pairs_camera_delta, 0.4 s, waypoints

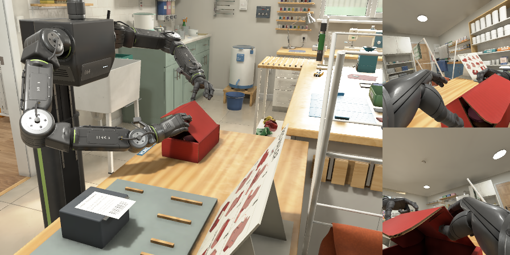R -21 -19 1238, 51 2 86, 72 -56 -41, 3, tips 13 32 104, 19 47 104, 6 48 103, -8 36 47, -18 35 43. L 35 -111 1390, -18 89 -41, -69 19 70, 76, tips 13 5 104, 20 -84 106, 5 -84 105, -9 -34 56, -18 -33 50. Base. Camera 535, 2 -94 -34

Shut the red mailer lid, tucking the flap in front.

R: position x=+0 y=+1 z=+2 rotation rx=-0.1 ry=-0.2 rz=+0.1 grip=-3 thumb thumb_x=+5 thumb_y=+20 thumb_z=-9 index index_x=-2 index_y=-11 index_z=-5 middle middle_x=-1 middle_y=-11 middle_z=-5 ring ring_x=+0 ring_y=+0 ring_z=+0 little little_x=+0 little_y=+0 little_z=+0 | L: position x=-4 y=-13 z=+5 rotation rx=+14.3 ry=-0.9 rz=+0.3 grip=+1 thumb thumb_x=+0 thumb_y=+0 thumb_z=+0 middle middle_x=+0 middle_y=+0 middle_z=+0 ring ring_x=+0 ring_y=+0 ring_z=+0 little little_x=+0 little_y=+0 little_z=+0 | base forward=+0 left=+0 turn_left=+0.0
